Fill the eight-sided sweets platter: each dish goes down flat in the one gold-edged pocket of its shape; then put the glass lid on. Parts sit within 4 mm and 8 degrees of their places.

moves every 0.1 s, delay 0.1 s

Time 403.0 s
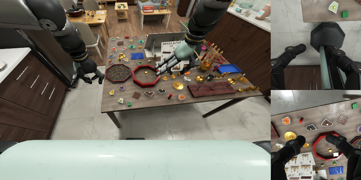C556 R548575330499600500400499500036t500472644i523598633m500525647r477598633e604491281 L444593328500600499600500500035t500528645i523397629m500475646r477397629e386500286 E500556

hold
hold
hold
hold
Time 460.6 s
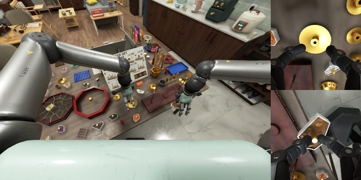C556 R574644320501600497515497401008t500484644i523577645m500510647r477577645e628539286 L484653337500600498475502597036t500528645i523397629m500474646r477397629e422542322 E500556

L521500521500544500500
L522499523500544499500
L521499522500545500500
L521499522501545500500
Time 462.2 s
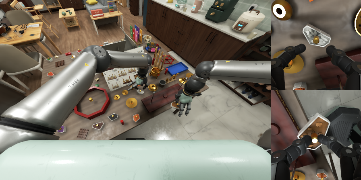C556 R574645320501600497515497401008t500484644i523577645m500510647r477577645e628539286 L510661365497600500600503503036t500528645i523397629m500474646r477397629e462553321 E500556

L498499499
hold
L498498498
hold
hold
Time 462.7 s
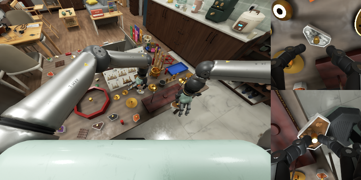C556 R574645320501600497515497401008t500484644i523577645m500510647r477577645e628539286 L510661365497600500600503503036t500528645i523397629m500474646r477397629e461553321 E500556

hold
L499508499t500497500m500503500
L499516499t500495500m500504500
L499518498m500504500e506522496
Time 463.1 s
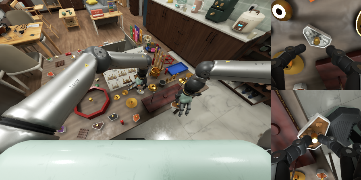C556 R574645320501600497515497401008t500484644i523577645m500510647r477577645e628539286 L509664365497600500600503504034t500527645i523397629m500475646r477397629e462554321 E500556

L499514499t500495500m500504500e505520496
L498510499t500495500m500504500
L499505499t500495500m500504500
Lt500495500m500504500
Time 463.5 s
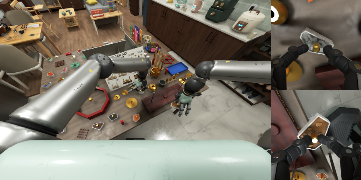C556 R574645320501600497515497401008t500484644i523577645m500510647r477577645e628539286 L510669365497600500600503504024t500521645i523397629m500480646r477397629e463560320 E500556

Lt500495500m500504500
Lt500495500m500504500
Lt500495500m500504500
Lt500495500m500504500
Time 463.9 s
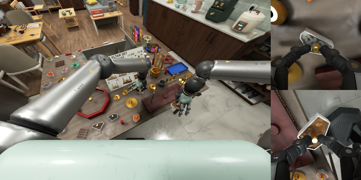C556 R574645320501600497515497401008t500484644i523577645m500510647r477577645e628539286 L510670365497600500600503503014t500516645i523397629m500484646r477397629e464561319 E500556

Lt500495500m500504500
Lt500498499m500503499
L498497498t500495497i500504503m500510496r500504503
L498486498t500491495i500506505m500516492r500506505
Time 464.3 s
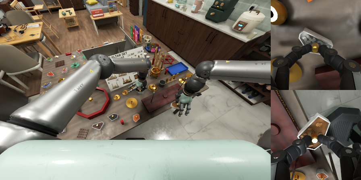C556 R574645320501600497515497401008t500484644i523577645m500510647r477577645e628539286 L510670365497600500600503503011t500514645i523397629m500485647r477397629e464561319 E500556

L499471499t500489495i500506505m500517492r500506505
L497453499500498500500i500506505m500517493r500506505
L492444497500495500500i500506505r500506505
L471455495500483500500i500507505r500507505e462469508
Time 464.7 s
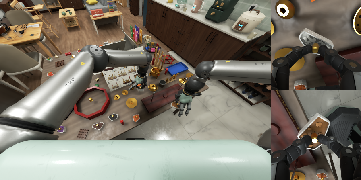C556 R574645320501600497515497401008t500484644i523577645m500510647r477577645e628539286 L509655364497600500600503506009t500513644i523404635m500487646r477404635e459553321 E500556

L448475492499470500500i500507504r500507504e444483507
L436489491499463499500i500507504r500507504e435494503
L433493492500461499500i500507504r500507504e436497497
L434495491499461500500i500507504r500507504e441498493
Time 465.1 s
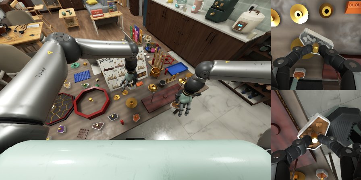C556 R574645320501600497515497401008t500484644i523577645m500510647r477577645e628539286 L488645362498600499588502548009t500513644i523412640m500487646r477412640e437544324 E500556

L435494490499461500500i500507504r500507504e443495488
L437494491500461500500e449491485
L434496490499460500500i500504502r500504502e449497481
L435494491499461500500
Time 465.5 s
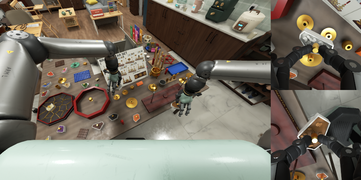C556 R574644320500600497515497401008t500484644i523577645m500510647r477577645e628539286 L460643358499600498545502589009t500513644i523419644m500487646r477419644e410541319 E500556

L434495491500461500500
L434495491500461500500
L434495491500461500500e461501471
L435496490499461500500e468494472
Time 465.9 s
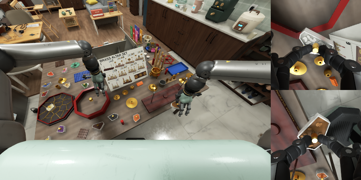C556 R574645320501600497515497401008t500484644i523577645m500510647r477577645e628539286 L431641355501600498488502599009t500513644i523421645m500487646r477421645e388541307 E500556

L436496491500461500500e469495470
L436498491500461500500e473501471
L435499491499461500500e476505472
L434500491499460500500
